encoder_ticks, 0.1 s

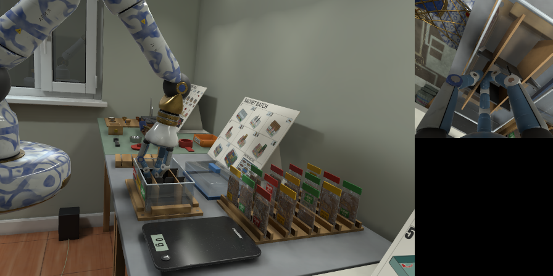R joints -1 35 16 110 -10 49 8, 432 110 70, -20 -4 -98, 95 24 -21, 0, tips 0 -9 146, 6 5 145, -4 5 146. Torso joints 513. Base. Camera 478 -715 367, 11 97 -21, 99 -10 9
2042,2442,2230,3302,1934,2600,2140,0,0,-9,146,6,5,145,-4,5,146,513,0,0,2048

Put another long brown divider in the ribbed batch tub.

2042,2445,2230,3298,1934,2603,2139,0,0,-3,143,-1,1,141,3,0,142,513,0,0,2048
